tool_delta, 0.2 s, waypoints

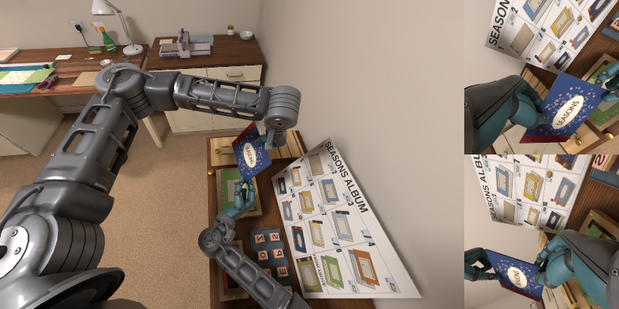R 45 558 285, 7 -38 92, 78 59 19, 8, tips 15 35 124, 24 58 125, 6 58 125, -10 40 66. L 91 466 382, -54 75 39, -83 -54 -12, 0, tips 14 -43 124, 22 -54 126, 5 -54 125, -10 -43 56. Base. Head 48 55. Camera 687, 0 82 58, 100 0 0

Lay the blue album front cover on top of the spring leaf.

R500500500500500500493t500504500i500495500m500496500r500500500 L500500500t505465480i497522490m500517490r500500500 B500500500
